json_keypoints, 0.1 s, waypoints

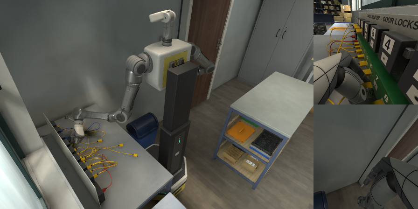R 330 -318 129, 13 11 -99, 65 -76 0, 18, tips 15 27 134, 17 75 135, 7 47 81, -11 44 71. L 233 696 55, -3 61 -79, 100 5 0, 5, tips 16 -35 134, 17 -64 135, 7 -49 67, -11 -47 60. Base. Camera -824 889 1146, 58 -55 -61, -66 -75 4
{"right": {"points": [314.4, -331.1, 246.8, 317.6, -303.2, 128.7, 341.9, -331.9, 128.5], "thumb": [14.7, 26.9, 134.0], "index": [16.8, 74.8, 135.3], "middle": [6.9, 46.6, 80.6], "ring": [-10.8, 43.8, 71.2]}, "left": {"points": [236.9, 623.3, 150.6, 245.9, 696.9, 55.4, 221.1, 695.6, 55.3], "thumb": [16.1, -35.4, 133.8], "index": [17.1, -64.1, 135.0], "middle": [7.4, -48.7, 67.2], "ring": [-11.0, -47.2, 59.7]}, "base": [0.0, 0.0, 0.000]}

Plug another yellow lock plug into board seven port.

{"right": {"points": [314.7, -331.6, 246.7, 317.7, -303.4, 128.6, 342.1, -332.4, 128.3], "thumb": [14.8, 26.9, 134.0], "index": [16.7, 74.5, 135.2], "middle": [6.9, 46.5, 80.7], "ring": [-10.8, 43.8, 71.3]}, "left": {"points": [237.4, 626.5, 149.5, 243.2, 700.9, 55.0, 223.2, 699.8, 55.0], "thumb": [18.1, -51.4, 128.8], "index": [19.4, -50.0, 130.0], "middle": [7.3, -47.8, 68.7], "ring": [-10.9, -46.6, 60.0]}, "base": [0.0, 0.2, 0.000]}
